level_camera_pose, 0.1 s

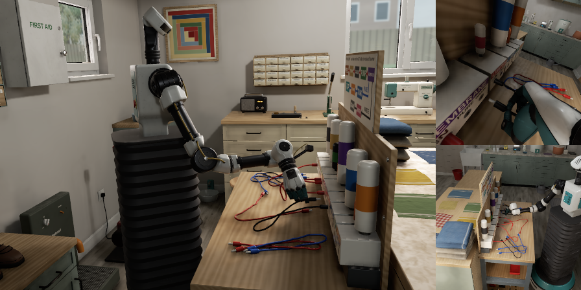R 314 521 1276, 37 93 -4, -10 0 -99, 0, tips 18 37 106, 19 52 108, 6 46 62, -10 44 55, -22 42 51. Base. Camera 593, -1 22 98, 100 4 0
R578630569537593496490500401000t500500500i500500500m500500500r500500500l500500500 B500500500

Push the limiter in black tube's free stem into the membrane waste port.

R580631569530595496489500401000t501514493i503486491m500500499l500499500
